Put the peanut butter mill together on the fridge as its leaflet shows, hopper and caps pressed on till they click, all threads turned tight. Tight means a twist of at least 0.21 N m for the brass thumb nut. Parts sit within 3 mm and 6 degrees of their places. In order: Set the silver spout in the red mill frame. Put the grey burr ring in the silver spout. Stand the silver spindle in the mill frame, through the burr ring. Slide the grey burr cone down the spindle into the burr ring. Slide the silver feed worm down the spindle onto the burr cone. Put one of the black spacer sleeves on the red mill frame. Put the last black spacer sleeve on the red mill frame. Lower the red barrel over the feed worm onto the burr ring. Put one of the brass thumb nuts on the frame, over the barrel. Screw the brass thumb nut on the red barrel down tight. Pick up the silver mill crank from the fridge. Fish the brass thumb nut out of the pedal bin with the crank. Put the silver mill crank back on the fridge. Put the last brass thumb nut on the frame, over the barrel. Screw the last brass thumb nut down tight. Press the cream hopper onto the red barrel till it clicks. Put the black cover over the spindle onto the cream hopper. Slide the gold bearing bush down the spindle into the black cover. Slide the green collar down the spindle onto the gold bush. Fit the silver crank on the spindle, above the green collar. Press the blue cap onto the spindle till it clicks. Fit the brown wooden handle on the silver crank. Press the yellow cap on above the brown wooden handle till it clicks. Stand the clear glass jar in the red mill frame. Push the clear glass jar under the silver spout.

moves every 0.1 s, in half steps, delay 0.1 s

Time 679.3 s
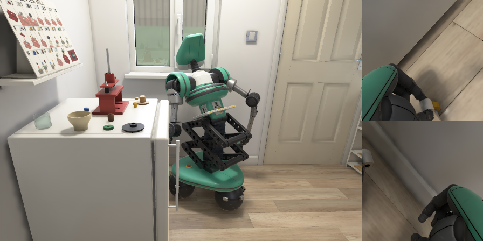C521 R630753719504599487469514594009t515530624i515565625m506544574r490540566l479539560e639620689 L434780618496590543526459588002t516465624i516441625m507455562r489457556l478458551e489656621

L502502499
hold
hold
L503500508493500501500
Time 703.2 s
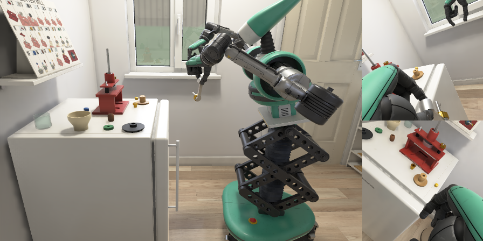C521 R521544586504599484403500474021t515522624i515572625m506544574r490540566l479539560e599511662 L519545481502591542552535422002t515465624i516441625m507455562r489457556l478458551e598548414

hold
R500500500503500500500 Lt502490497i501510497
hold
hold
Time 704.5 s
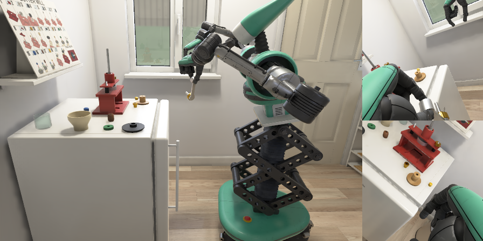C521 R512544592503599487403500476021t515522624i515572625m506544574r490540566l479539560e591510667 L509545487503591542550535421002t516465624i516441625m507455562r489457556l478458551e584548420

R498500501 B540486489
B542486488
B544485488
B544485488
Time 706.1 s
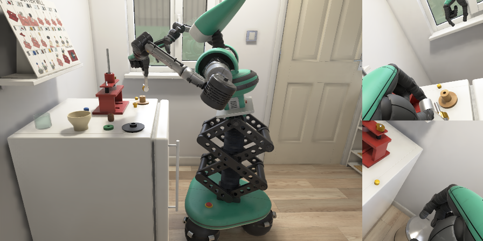C521 R473544625502599486401500484021t515522624i515572625m506544574r490540566l479539560e559510692 L461545521507591542543535417002t516465624i516441625m507455562r489457556l478458551e532548446

hold
hold
hold
hold
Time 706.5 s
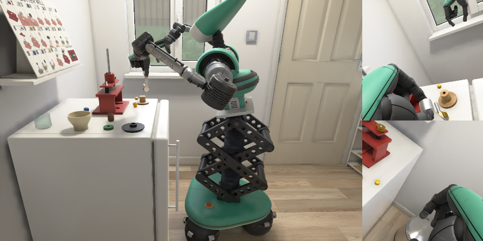C521 R473544625502599486401500484021t515522624i515572625m506544574r490540566l479539560e559510692 L461545521507591542543535417002t516465624i516441625m507455562r489457556l478458551e532548446

hold
hold
R501504504498500501500 L499500498
R506524521488498504500 L494508487497502500500
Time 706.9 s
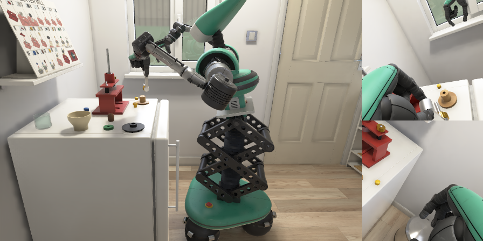C521 R473544625502599486401500484021t515522624i515572625m506544574r490540566l479539560e560510692 L461545521507591542543535417002t516465624i516441625m507455562r489457556l478458551e532548446

R513546538479496509500 L490516472496504501500
R517564553472494512500 L487520464494506499500
R516570556468494515500 L487518464494506499500
R515574552467492516500 L486518463494506499500
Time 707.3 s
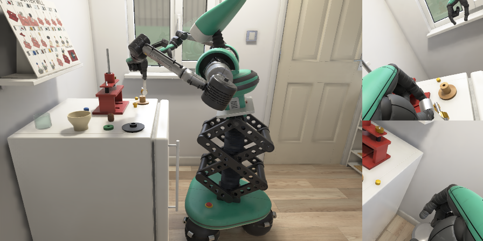C521 R476555633495595469402489482021t515522624i515572625m506544574r490540566l479539560e571532699 L458549514508592539540532414002t516465624i516441625m507455562r489457556l478458551e531549446

R513574548467492516500 L486520463493506501500
R508574542468490515500 L486520463493506501500
R506574536470488516500 L486520463493506501500
R499572524471486518500 L485520461494506499500
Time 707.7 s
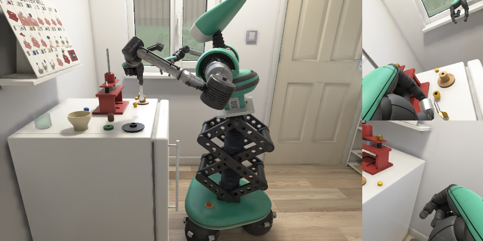C521 R478570641488584448406474479021t515522624i515572625m506544574r490540566l479539560e584555696 L455554507509593534537529412002t516465624i516441625m507455562r489457556l478458551e530548446

R492568509474484518500e517538486 L486520463493506498500
R482558484478482517500 L486520463492504499500
R476544463485480517500 L485520466493504501500
R478524456494486512500 L489516473496504501500
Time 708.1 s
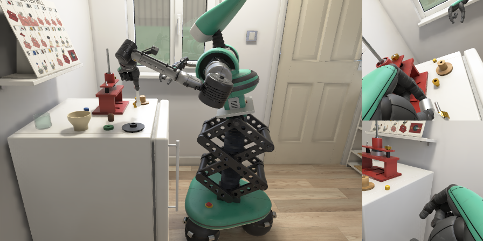C521 R475581638486573433413459474021t515522624i515572625m506544574r490540566l479539560e583559695 L453558499511595530534524409002t516465624i516441625m507455562r489457556l478458551e529547446

R482506458501490507500e459452520 L492510481497504500500
R489496463504494502500e464450516 L496506485
R490496467504496502500e472490507 L497506487497502500500
R488494466504496502500e475534497 L496506488
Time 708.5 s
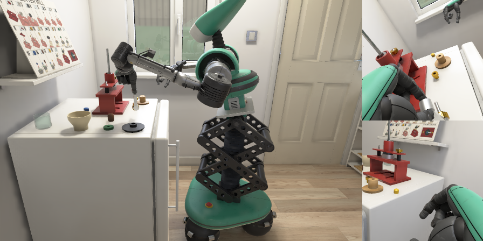C521 R472582631487574434415457469021t515522624i515572625m506544574r490540566l479539560e577552698 L451560496512595528532523408002t516465624i516441625m507455562r489457556l478458551e528546446

R487492454505494503500e467552493 L493508485497502500500
R481480434511494501500e447554491 L490510477496504501500t500490497
R478470415516494500500e427554489 L489514473494504499500
R480458404519496498500e405548483 L494510479
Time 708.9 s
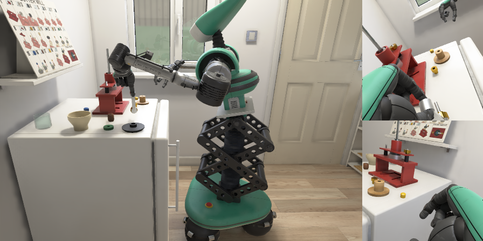C521 R468579618490578438417459462021t515522624i515572625m506544574r490540566l479539560e566564696 L450562492512596525530520407002t516465624i516441625m507455562r489457556l478458551e526545447

R484452400523496497500 L498504491
R489446399525500496500
R492442399526502494500
R496438401527504492500
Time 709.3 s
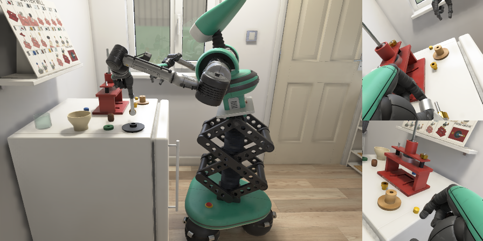C521 R466570599494587452417469455021t515522624i515572625m506544574r490540566l479539560e542570690 L449563491513596524530520407002t515465624i516441625m507455562r489457556l478458551e526546447

R500436400527504492500
R504434402525506490500
R510432403527508489500
R515430406528510488500e385404403
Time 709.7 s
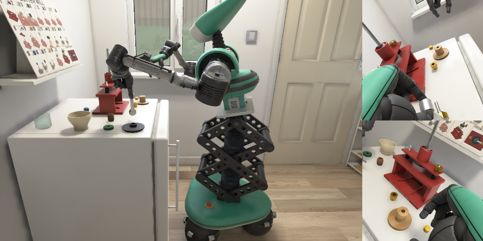C521 R466557580499595469413484453021t515522624i515572625m506544574r490540566l479539560e513561674 L449563490513596524530520407002t515465624i516441625m507455562r489457556l478458551e526546447

R519432411527510489500e407388402
R520438423525510490500
R520450438521510491500
R513468464 L500498500
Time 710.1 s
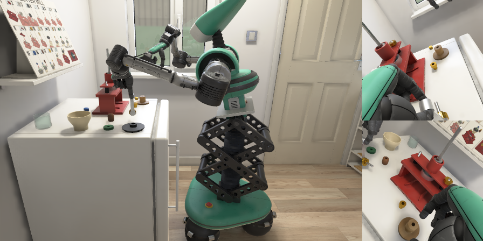C521 R470545565505599486409499458021t515522624i515572625m506544574r490540566l479539560e498541655 L449563490513596524530520407002t515465624i516441625m507455562r489457556l478458551e526545447

hold
R501498502500500500500
hold
R500500500
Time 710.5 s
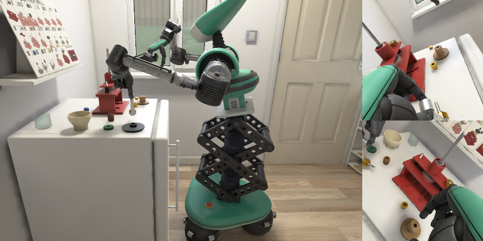C521 R470544563506599488409500459021t515522624i515572625m506544574r490540566l479539560e497539653 L449563491513596524530520407002t515465624i516441625m507455562r489457556l478458551e526545447

hold
L500504503494498499500
L497510510488494497500
L498516517482494496500
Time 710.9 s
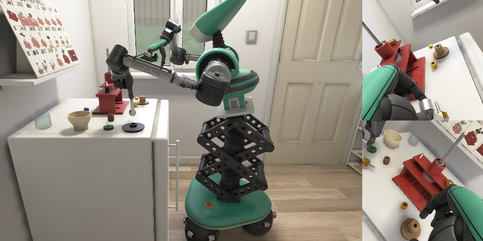C521 R470544563506599488409500459021t515522624i515572625m506544574r490540566l479539560e497539653 L449564491513597521531516406002t515465624i516441625m507455562r489457556l478458551e526545447

L498518520478498497500
L499516521475500497500
L499514521475500497500
L499510524473500498500
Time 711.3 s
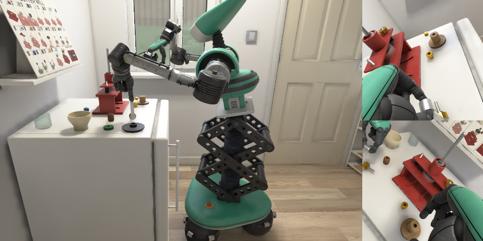C521 R470544563506599488409500459021t515522624i515572625m506544574r490540566l479539560e497539653 L449568494515599505533500406002t515465624i516441625m507455562r489457556l478458551e523544447

L498506527470500498500
L498502527470500498500
L500502526470502498500
L501502524469502499500
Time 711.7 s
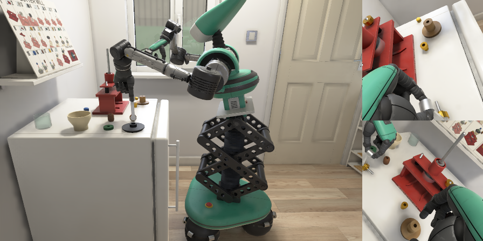C521 R470544563506599488409500459021t515522624i515572625m506544574r490540566l479539560e497539653 L448569499517597485532480407002t515465624i516441625m507455562r489457556l478458551e518540449

L500500523469502499500
L499498521470502498500
L501498520469504496500
L502500522469504496500t502490497
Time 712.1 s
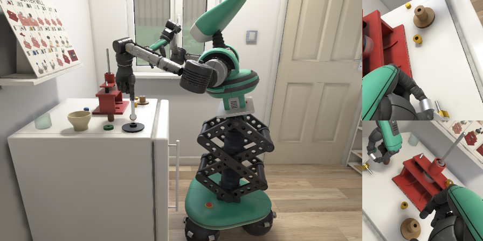C521 R470544563506599488409500459021t515522624i515572625m506544574r490540566l479539560e497539653 L448569502518592464530460413002t515465624i516441625m507455562r489457556l478458551e511535452

L500500523469504496500e458480521
L500502523470504498500
L501504520473504498500
L500504516479504499500
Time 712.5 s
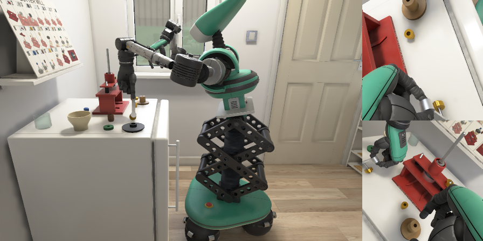C521 R470544563506599488409500459021t515522624i515572625m506544574r490540566l479539560e497539653 L448569506518582446527443422002t516465624i516441625m507455562r489457556l478458551e503531456

L500502510486502498500
L499500506493500498500
hold
hold
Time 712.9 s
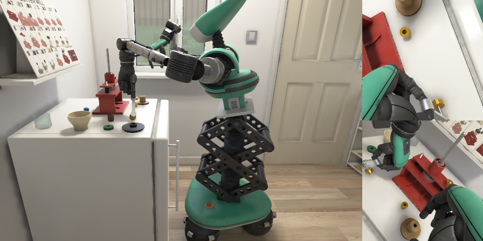C521 R470544563506599488409500459021t515522624i515572625m506544574r490540566l479539560e497539653 L448570507519578440525438426002t516465624i516441625m507455562r489457556l478458551e500529458

L502496499
L502494496
L502492493
L504492492
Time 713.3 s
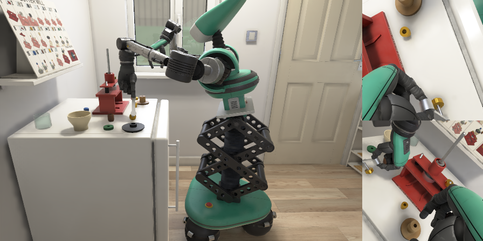C521 R470544563506599488409500459021t515522624i515572625m506544574r490540566l479539560e497539653 L448569506519578441525438426002t516465624i516441625m507455562r489457556l478458551e501529458

L502492493
L503494495
L502496499
L500498503
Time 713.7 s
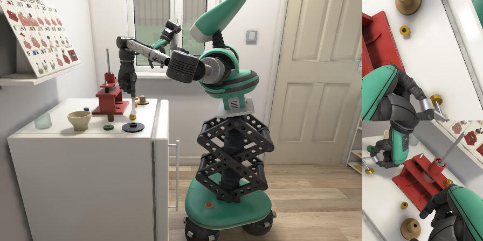C521 R470544563506599488409500459021t515522624i515572625m506544574r490540566l479539560e497539653 L449568505519578441525438426002t516465624i516441625m507455562r489457556l478458551e501529458

L498498507
L499496508
L497496510
L497498510
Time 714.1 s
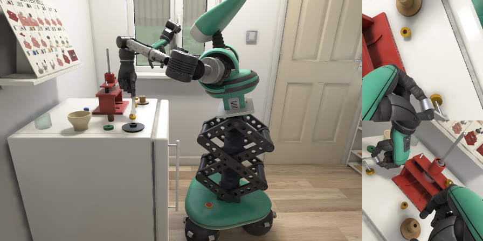C521 R470544563506599488409500459021t515522624i515572625m506544574r490540566l479539560e497539653 L448567507519578441525438426002t516465624i516441625m507455562r489457556l478458551e500529458

L497500510
L498500507
L500496503
L502492499
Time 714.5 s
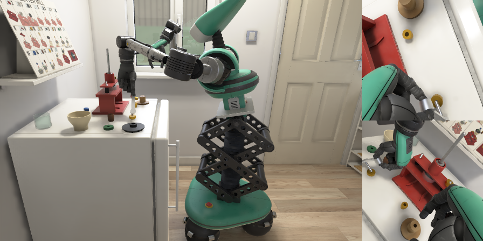C521 R470544563506599488409500459021t515522624i515572625m506544574r490540566l479539560e497539653 L448567508519578441525438426002t516465624i516441625m507455562r489457556l478458551e499528459

L503486495501500502500
L503482490504500502500
L504476486508500504500
L506472482511500504500
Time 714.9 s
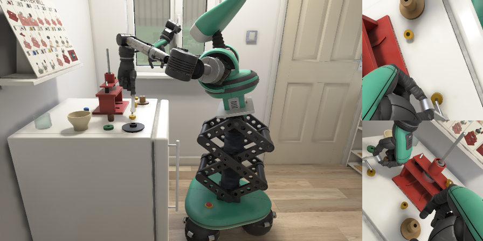C521 R470544563506599488409500459021t515522624i515572625m506544574r490540566l479539560e497539653 L448564506518580443526440424002t516465624i516441625m507455562r489457556l478458551e501528458

L506480488
L503492495503500500500
hold
hold
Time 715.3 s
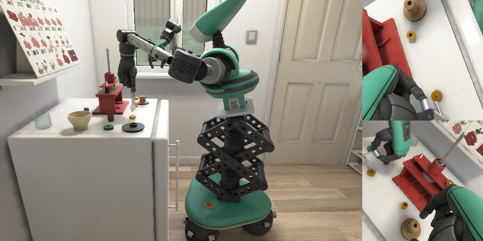C521 R470544563506599488409500459021t515522624i515572625m506544574r490540566l479539560e497539653 L449562505517582446527443422002t516465624i516441625m507455562r489457556l478458551e503529457

hold
L502494503511498504500
L505492506523498507500
L508490507530496509500
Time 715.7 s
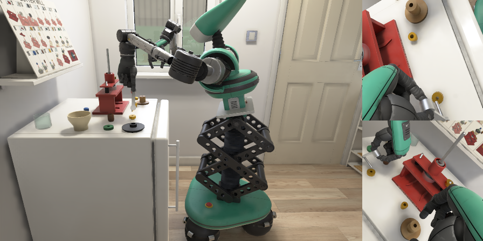C521 R470544563506599488409500459021t515522624i515572625m506544574r490540566l479539560e497539653 L449561506515588454529452417002t516465624i516441625m507455562r489457556l478458551e505530455

L508490507532496511500
L508490507532496511500
L508490507532496511500
L508492507532496511500
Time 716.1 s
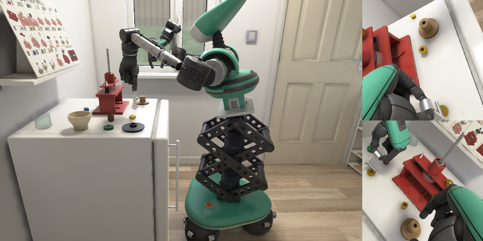C521 R470544563506599488409500459021t515522624i515572625m506544574r490540566l479539560e497539653 L450560508510595472534470411002t516465624i516441625m507455562r489457556l478458551e513535451

L508494507532496511500
L509498505533496510500
L509500505533496510500
L508502507532496511500
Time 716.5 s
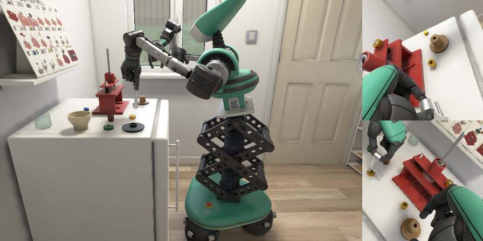C521 R470544563506599488409500459021t515522624i515572625m506544574r490540566l479539560e497539653 L452560510502600497538496408002t516465624i516441625m507455562r489457556l478458551e521542448

R499500498 L508504507532496511500
R489508486493500498500 L508506507532496511500
R480518472488498494500 L508506507533496510500
R474526464484496490500 L508508507533496510500
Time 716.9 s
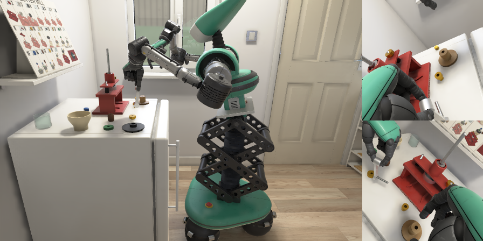C521 R468546560507598484409500459021t515522624i515572625m506544574r490540566l479539560e496541652 L453560512496599516540516410002t516465624i516441625m507455562r489457556l478458551e530549446

R472526461483494491500 L508512507532496511500
R470526462483496491500 L508514507532496511500
R472526461484496492500 L509514508532496511500e552536505
R472526461484496492500 L508516507533496510500
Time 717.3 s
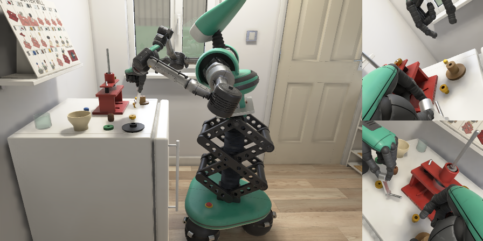C521 R463551552515595473410501455021t515522624i515572625m506544574r490540566l479539560e495547648 L454563515488592537541538417002t516465624i516441625m507455562r489457556l478458551e540557447

R472526461484496492500 L508516507532496511500
R473526463483496491500 L508516507532496511500
R473526463481496492500 L509516508532496511500
R472526461481496492500 L507518509532496511500
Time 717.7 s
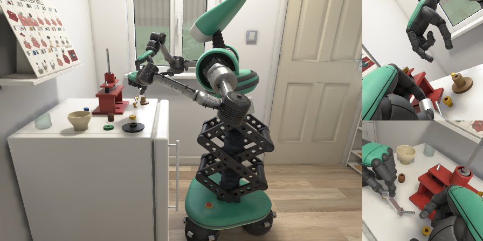C521 R457556544522590463412502452021t515522624i515572625m506544574r490540566l479539560e495554644 L455566517480581555540558429002t516465624i516441625m507455562r489457556l478458551e548565450

R472526461484496492500 L506516508530496509500
R472526461484496492500 L504510505519498505500t500490497i502511496
R473528463484496492500
R473526463484496492500
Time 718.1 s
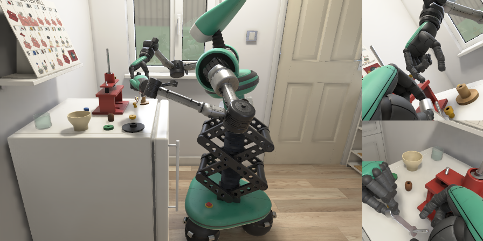C521 R451562535529584453414501449021t515522624i515572625m506544574r490540566l479539560e495559638 L456568518476571566538569439002t515465624i516441625m507455562r489457556l478458551e552572453

R475524466484496492500e501516476
R483514478e502510486
R494506492e502504496
hold
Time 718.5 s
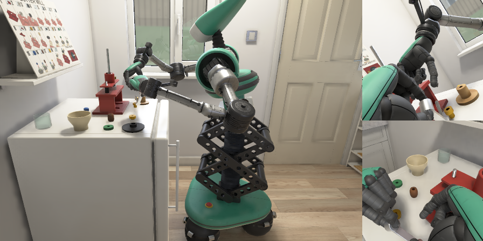C521 R448565531532580449415501448021t515522624i515572625m506544574r490540566l479539560e495562634 L456568518476572566538569439002t515465624i516441625m507455562r489457556l478458551e552572453

hold
hold
R505508493t500503500i500496500
R508518488498502501500t500504500i500497500m500500499l500500499
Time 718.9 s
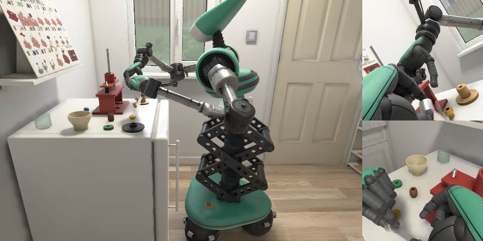C521 R449565531531580449415500448020t515522624i515571625m506544574r490540566l479539560e495562634 L456568518476572566538569439002t515465624i516441625m507455562r489457556l478458551e552571453

R513524484t500501500i500499500m500499500l500501500
R512526486498502501500t500501500i500499500l500501500
R510524484498502501500t501505499i501494499m500500499r500501499l500500499
R510526484t500500501i500499500m500501500r500501500l500499500
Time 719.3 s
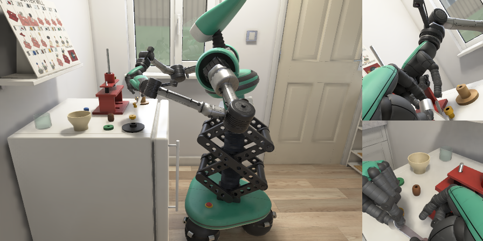C521 R451571527530580447414499449013t515527624i516567625m506543573r490540565l479539559e496565634 L456568518476572566538569439002t515465624i516441625m507455562r489457556l478458551e552571453

R512526486498502501500t500504499i500495499m500500499r500500499l500500499
R510522487500502503500t500498501i499502501m500500501r500500501l500500501
R508514491
hold
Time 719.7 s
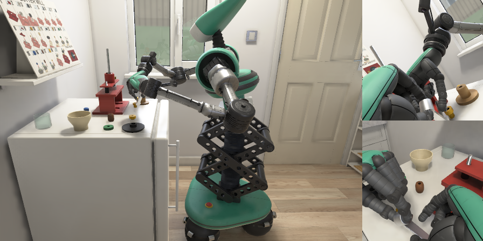C521 R453575525528580447413498450014t515526624i515568625m506543574r490540566l479539560e497568633 L456568518476572566538569439002t515465624i516441625m507455562r489457556l478458551e552571453

Rt500499500
Lt502490497
hold
Rt500505500i500494500
R501500502
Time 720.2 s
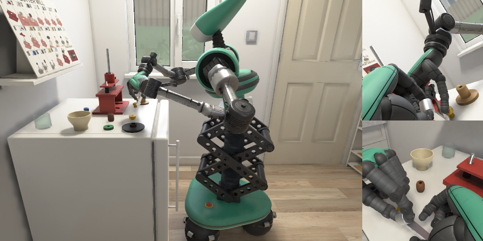C521 R453575525528580447413498450015t515525624i515568626m506543574r490540566l479539560e497568633 L456568518476572566538569439002t516465624i516441625m507455562r489457556l478458551e552571453

R501502502i501493500
Rt500504500i501493500
Rt500504500i501494500
Ri500493500
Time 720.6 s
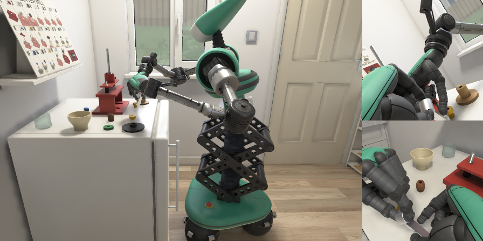C521 R453575525528580447413498450006t515531624i516560626m506543574r490540566l479539560e497568634 L456568518476572566538569439002t516465624i516441625m507455562r489457556l478458551e552571453

hold
Rt500504499i501494498r500500499l500500499
Rt501510497i502490496m500500497r500500497l500500497 L501498502501500502500
Rt501514495i502487494l501500497
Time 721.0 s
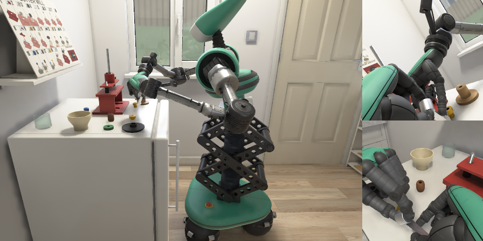C521 R453575525528580447413498450003t515532625i516557626m506543574r490540566l479539559e497568634 L456568518476572566538569439002t517465624i516441625m507455562r489457556l478458551e552572453

Rm500500497r500500497
Rt500514496i502486495m500500497r500500497l501501497
Rt501513496m500500497
Rm500500497r500500497
Rm500500497r500500497l500500498
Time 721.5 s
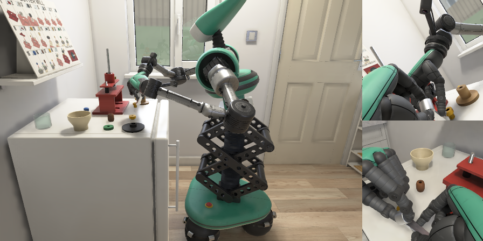C521 R453575525528580447413498450002t515533624i516556626m506544568r491540560l479540555e497568634 L456568518476571566538570439002t517465624i516441625m507455562r489457556l478458551e553572453

L502500499t500492498i500507498
Rm500500497r499501497l500500498 Lt500497499i500503499
Lt500501500i500499500
Rm500500497l500501498 Lt500501500
Lt500502500i500498500
